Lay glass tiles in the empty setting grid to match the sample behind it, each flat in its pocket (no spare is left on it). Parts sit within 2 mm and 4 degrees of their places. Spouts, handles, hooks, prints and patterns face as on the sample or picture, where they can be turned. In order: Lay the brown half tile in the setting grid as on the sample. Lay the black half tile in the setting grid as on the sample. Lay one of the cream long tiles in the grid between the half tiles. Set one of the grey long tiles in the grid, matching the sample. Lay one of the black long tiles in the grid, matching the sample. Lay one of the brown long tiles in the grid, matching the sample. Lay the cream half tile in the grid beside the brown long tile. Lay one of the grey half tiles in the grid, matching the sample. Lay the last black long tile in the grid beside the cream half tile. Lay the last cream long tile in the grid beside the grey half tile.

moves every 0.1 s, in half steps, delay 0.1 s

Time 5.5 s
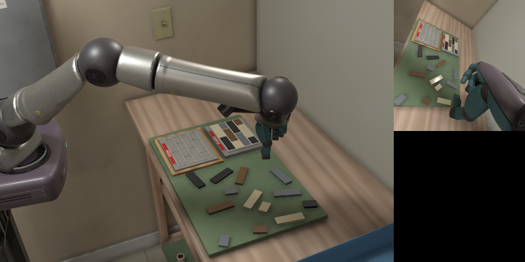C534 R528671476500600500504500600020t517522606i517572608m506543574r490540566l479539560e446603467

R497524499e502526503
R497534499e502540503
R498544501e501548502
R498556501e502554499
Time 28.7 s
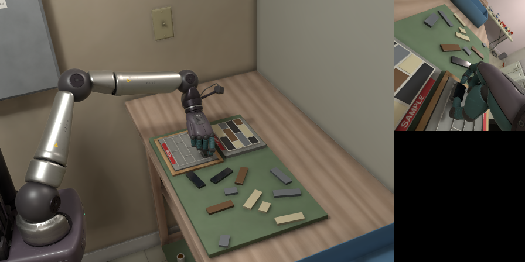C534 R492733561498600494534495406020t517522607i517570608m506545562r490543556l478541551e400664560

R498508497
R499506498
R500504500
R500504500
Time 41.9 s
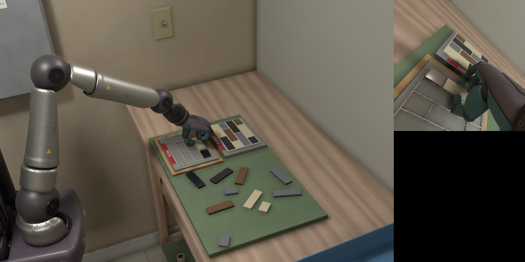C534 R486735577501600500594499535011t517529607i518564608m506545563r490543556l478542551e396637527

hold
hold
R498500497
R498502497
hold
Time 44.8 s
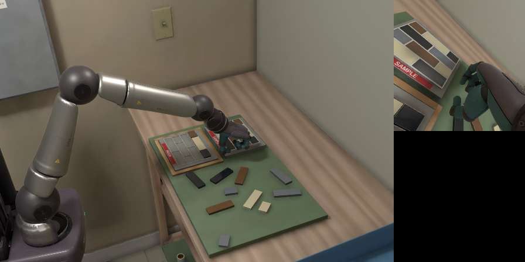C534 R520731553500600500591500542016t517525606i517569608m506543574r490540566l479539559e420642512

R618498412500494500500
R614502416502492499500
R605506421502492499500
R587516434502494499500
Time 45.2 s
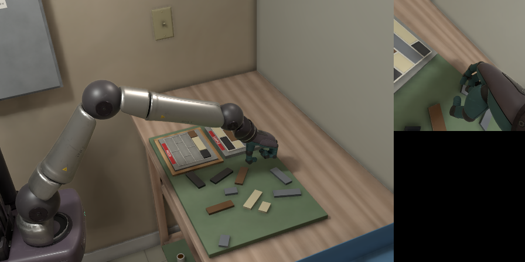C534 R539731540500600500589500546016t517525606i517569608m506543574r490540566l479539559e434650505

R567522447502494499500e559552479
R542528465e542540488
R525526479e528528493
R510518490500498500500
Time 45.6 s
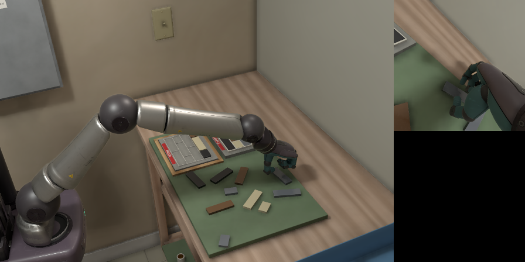C534 R547734533500600500588500548016t517525606i517569608m506543574r490540566l479539559e441656502

hold
R501502497
hold
hold
hold
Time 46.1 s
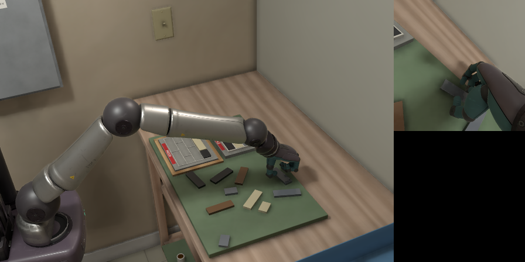C534 R548736532500600500587500549016t517525606i517569608m506543574r490540566l479539559e443658501

R498504501
R498510501
R498514501499500498500
R498514501
hold
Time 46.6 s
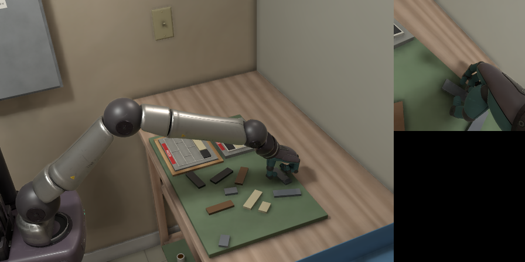C534 R548738533500600500587500549016t517525606i517569608m506543574r490540566l479539559e443658502

hold
hold
hold
Rt500505500i500495500
hold
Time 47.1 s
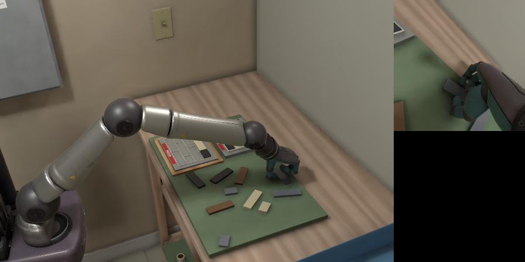C534 R548739533500600500587500549016t517525606i517568608m506543574r490540566l479539559e443658502

Ri500495500
Rt500502500i500495500
Rt500499499i500498499
Rt500502498i501496497m500500498r500501498l500501498
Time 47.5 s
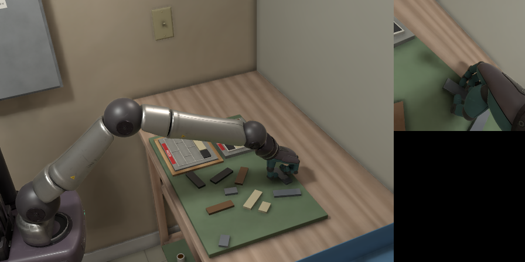C534 R548739533500600500587500549010t517528607i517564609m506543574r490540566l479539559e443658502

R499498498t500505497i501494496m500500497r500500497l501500497
R499490498t501505498i501495498m500500497r500500497l501501497
R496480500t500506498i501493498m500500497r500500497l501501498
R486464503502502499500i501493497m500500497r500500497l501500498
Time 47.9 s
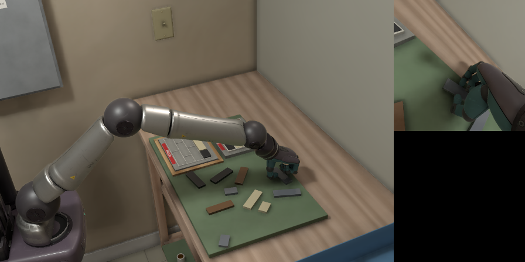C534 R548739533500600500587500549010t518528607i518564608m506543571r490540563l479540556e443658502

R472454511502504499500t500506497m500500497r500500497l500500498
R446452523501506497500
R423456534501508497500m500500497r500500497l500500498
R400466546501508497500
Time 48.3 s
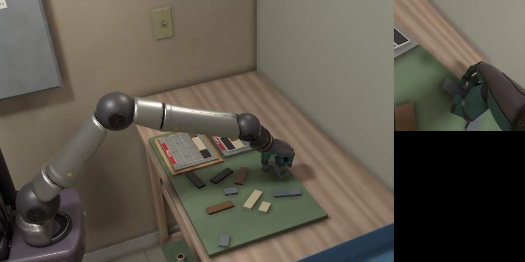C534 R544732535501600500588499547010t517528607i518564608m506543568r490540560l479540554e439654503

R385476552501508497500m500500497r500501498l500501498
R376486557501506497500
R373492559503506496500
R371496560501506497500m500501498r499501499l500501499
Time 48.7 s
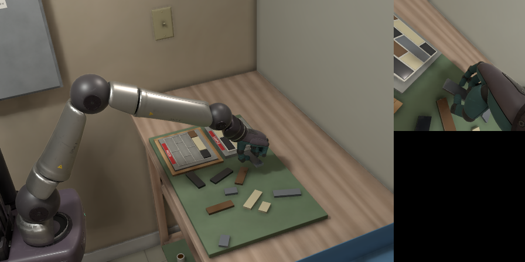C534 R523728545503600501590497543010t517528607i518564608m506543564r490541558l478541552e421641508

R371498560502506499500
R370498558502506499500
R372498557502508499500m500501500r500501499
R378500556501508497500
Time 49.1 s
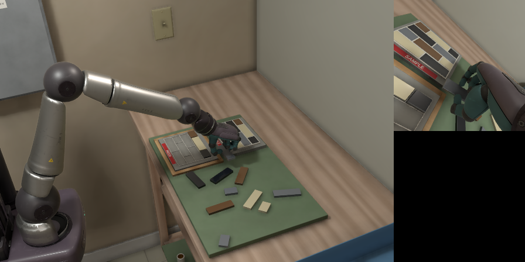C534 R503728555505600502592495539011t517528607i518564608m506544563r490542557l478542551e405634512

R387504551501508497500
R405510543503506496500
R426516532503506496500
R450520521
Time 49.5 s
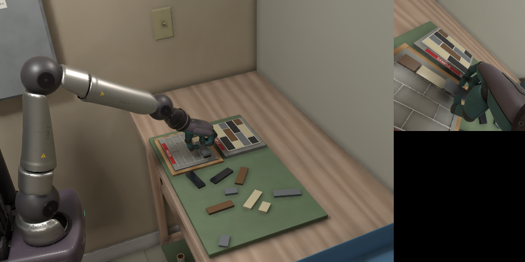C534 R487730563507600502593493535011t517528607i518564608m506545563r490542556l478542551e393632516

R470518512
R484512504500502500500
hold
R497502499
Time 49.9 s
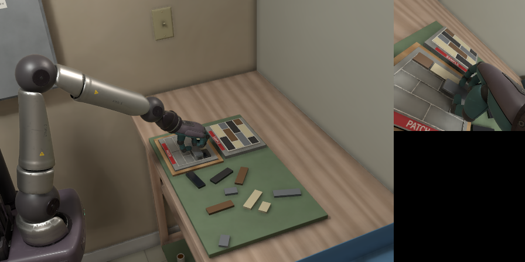C534 R483732565507600502594492534011t517528607i518564608m506545563r490542556l478542551e390632518

hold
hold
hold
R498502497
R498506497501500497500
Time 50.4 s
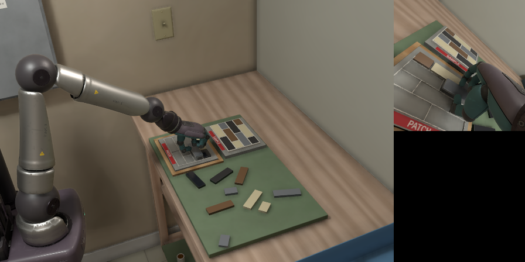C534 R484733565507600502594492534011t517528607i518564608m506545563r490542556l478542551e390633518

R498510497
R498510497
R497506499
R497504499
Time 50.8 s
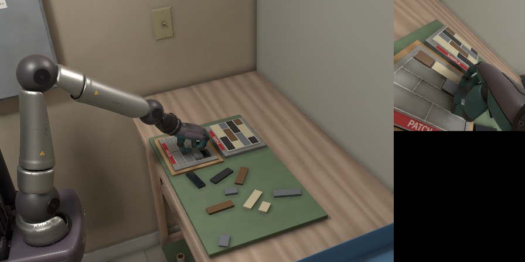C534 R484734565508600502594491534011t517528607i518564608m506545563r490542556l478542551e390633519

R497504499
R498504497
R498504497
hold
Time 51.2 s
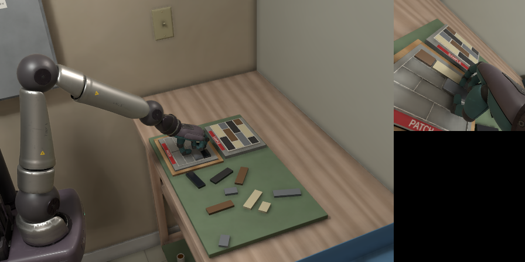C534 R483735565508600502594491534011t517528607i518564608m506545563r490542556l478542551e391633520

hold
hold
R499498498t500503499i501496499
R499496498t499500500i500499500
R499492498t500498500i500502500
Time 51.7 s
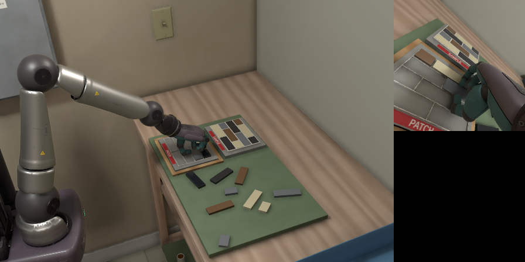C534 R483735565508600502594491534011t517528607i518564608m506545563r490542556l478542551e391633520

R498488497t500495501i499504500
R499482482499496503500t500497500i499505500m500499502r500499501l500499501
R498478464498492505500m500499505r500497503
R500478434498488505500m500498507r500499506l501498505
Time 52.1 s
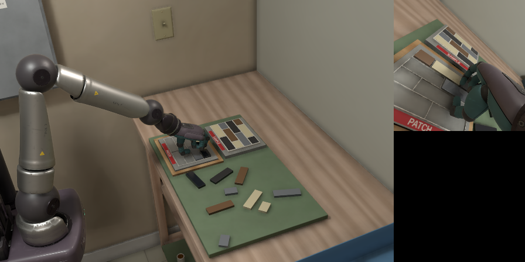C534 R483733563507600502593493536017t517525607i517568608m506544565r490541557l478541552e391632516

R500480406498484505500t500501499i500500499m500499507r500499505l501499504
R500486384498482505500m500500506l501498504
R499494375497482506500r500500502l501499503
R500508388497482506500r500500502
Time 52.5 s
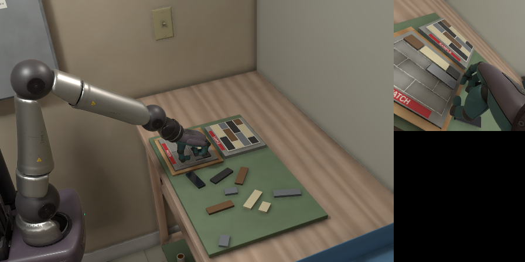C534 R483731547503600501590496544015t517525606i517568607m506543573r490540563l479538557e392629502

R500520409498484505500m500500501r500500502l500500502
R500526438498488505500r500500502
R499526462499492503500r500500502
R499518482499494503500l500501501
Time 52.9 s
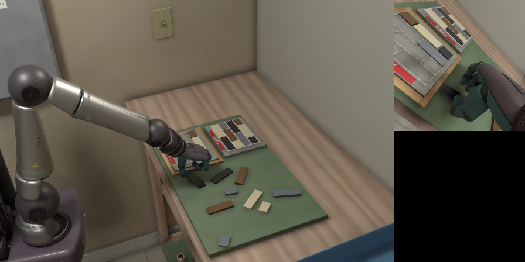C534 R483734535500600501587499550015t517526606i517568607m506543574r490540565l479538559e393629497

hold
R500504496
hold
hold
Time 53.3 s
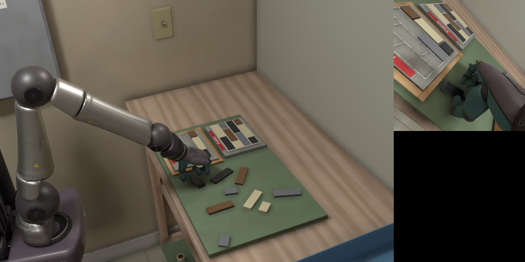C534 R483736534500600500586500551015t517526606i517568607m506543574r490540566l479539559e395630496

hold
R499504498499500498500
R499510498
R497514499
R497514499
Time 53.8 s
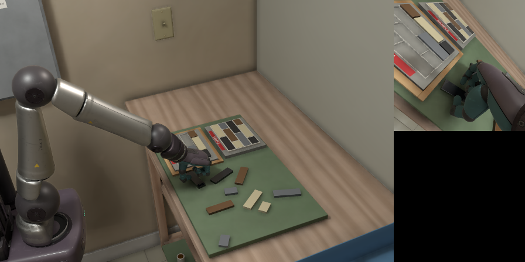C534 R483738534500600500586500551015t517526606i517568607m506543574r490540566l479539559e396630496

R496510497
hold
hold
R499500498
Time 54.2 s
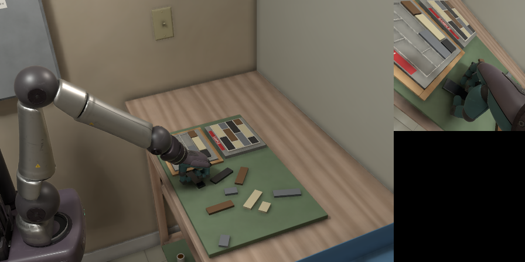C534 R483739534500600500586500552015t517526606i517568607m506543574r490540566l479539559e397630496

hold
hold
Rt500505500i500495500
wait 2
Rt500498500i500499500
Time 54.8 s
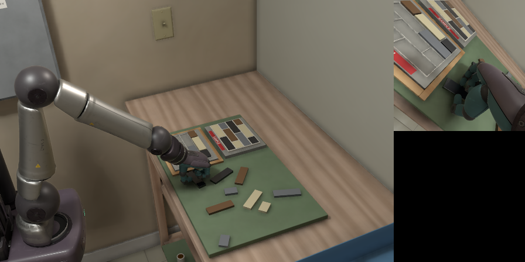C534 R483739534500600500586500552010t517529607i517565608m506543574r490540566l479539559e397630496

Rt500500499i500498499r500500499
Rt501503498i501495498m500500497r500500497l500500498
R499498498t501506498i501494498l501500497
R499490498i501494498m500500497r500500497
R498480501i501493498m500500497r500500497l501501497
